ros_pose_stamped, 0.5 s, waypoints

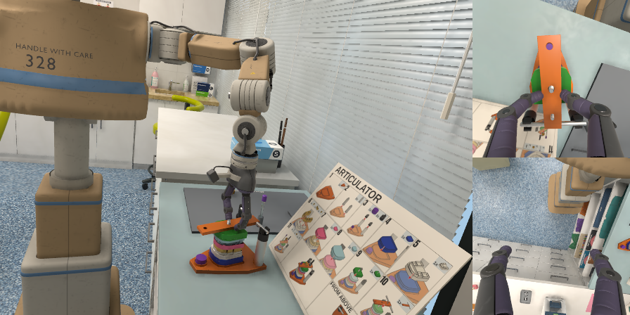R 285 -197 424, 0 0 -100, 0 100 0, 126, tips 0 -74 146, 0 74 147. L 429 396 114, -1 -1 -100, -98 -19 1, 25, tips 0 22 145, 0 -20 145. Base. Camera 1106 102 509, -88 36 -30, 33 93 15
right_pose: {position: {x: 0.2854, y: -0.1966, z: 0.4241}, orientation: {x: -0.001, y: -1.000, z: 0.000, w: 0.001}}
right_gripper: {position: 0.1261}
right_thumb: {thumb_x: 0.0000, thumb_y: -0.0744, thumb_z: 0.1461}
right_index: {index_x: 0.0000, index_y: 0.0736, index_z: 0.1467}
left_pose: {position: {x: 0.4285, y: 0.3955, z: 0.1137}, orientation: {x: 0.772, y: -0.635, z: -0.002, w: 0.006}}
left_gripper: {position: 0.0250}
left_thumb: {thumb_x: 0.0000, thumb_y: 0.0216, thumb_z: 0.1447}
left_index: {index_x: 0.0000, index_y: -0.0199, index_z: 0.1452}
base: {forward: 0.0000, left: 0.0000, turn_left: 0.000}

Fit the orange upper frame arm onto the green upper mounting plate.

right_pose: {position: {x: 0.2854, y: -0.1967, z: 0.4241}, orientation: {x: 0.000, y: -1.000, z: -0.001, w: 0.001}}
left_pose: {position: {x: 0.4291, y: 0.3955, z: 0.1153}, orientation: {x: 0.774, y: -0.634, z: 0.001, w: 0.000}}
left_gripper: {position: 0.0318}
left_thumb: {thumb_x: 0.0000, thumb_y: 0.0268, thumb_z: 0.1451}
left_index: {index_x: 0.0000, index_y: -0.0242, index_z: 0.1455}
base: {forward: 0.0001, left: 0.0002, turn_left: -0.001}
